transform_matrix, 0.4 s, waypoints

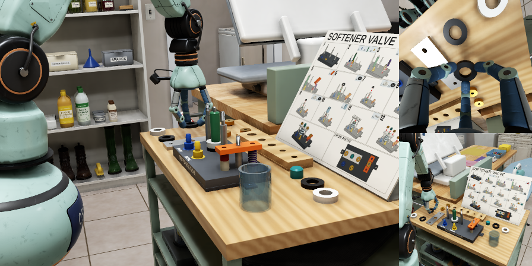R 356 286 48, 0 0 -100, 82 58 0, 36, tips 0 -26 146, 23 13 146, -22 13 146. Base. Camera 174 -890 340, 16 95 -26, 98 -19 -5
matrix: -0.577 0.816 0.003 0.356 0.816 0.577 -0.002 0.286 -0.004 0.002 -1.000 0.048; gripper: 0.036; thumb: 0.000 -0.026 0.146; index: 0.023 0.013 0.146; middle: -0.022 0.013 0.146
base: 0.000 0.000 0.000

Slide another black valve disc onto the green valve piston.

matrix: -0.302 0.953 -0.001 0.372 0.953 0.302 -0.005 0.180 -0.004 -0.002 -1.000 0.161; gripper: 0.022; thumb: 0.000 -0.016 0.143; index: 0.011 0.006 0.142; middle: -0.010 0.006 0.141
